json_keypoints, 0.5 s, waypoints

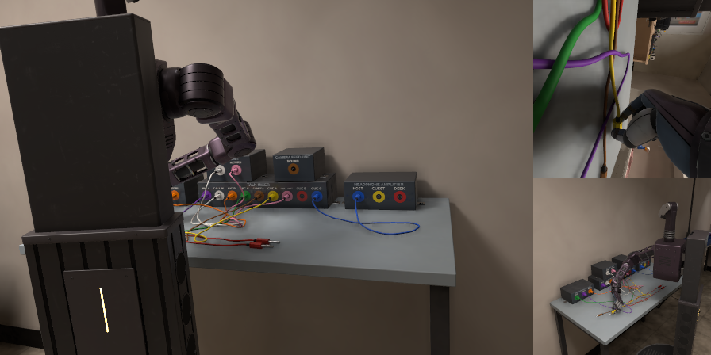R 316 205 16, 19 75 -63, -97 24 0, 2, tips 13 29 104, 14 50 105, 6 37 57, -8 34 51, -17 33 47. Base. Camera -863 -386 363, 98 11 -19, 9 -99 -8
{"arm": {"points": [293.4, 114.2, 91.5, 326.9, 202.0, 16.1, 305.7, 207.3, 16.0], "thumb": [12.7, 29.1, 103.7], "index": [14.0, 50.5, 105.1], "middle": [5.6, 36.7, 56.9], "ring": [-7.9, 33.8, 51.3], "little": [-17.1, 32.8, 46.6]}, "base": [0.0, 0.0, 0.000]}

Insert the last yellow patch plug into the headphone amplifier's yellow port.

{"arm": {"points": [294.1, 113.7, 120.6, 326.7, 201.8, 45.3, 307.3, 206.6, 45.2], "thumb": [14.9, 49.9, 94.5], "index": [17.0, 29.0, 95.3], "middle": [5.6, 36.7, 53.5], "ring": [-7.8, 33.7, 48.5], "little": [-17.1, 32.8, 44.3]}, "base": [-0.1, -0.1, 0.000]}
